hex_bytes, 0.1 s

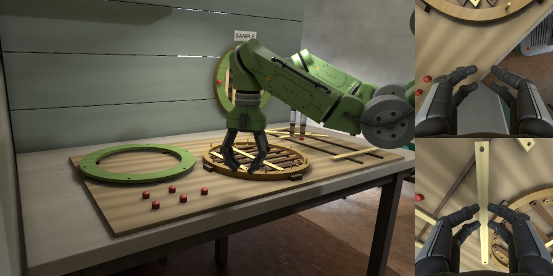R 338 268 1136, 1 100 1, -26 1 -96, 12, tips 18 -14 146, 18 14 146, -18 14 146, -18 -14 146. L 96 259 731, 0 100 0, 95 0 -32, 24, tips 18 20 147, 18 -20 146, -18 -19 146, -18 20 146. Base. Camera 350, 1 25 97, 100 -3 0

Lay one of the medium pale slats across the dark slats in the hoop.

7B78CC8027FB7FC8E5FFC800800800800800800800800800800800800800800800800800800D02800800800800800800800800800800800800800800800
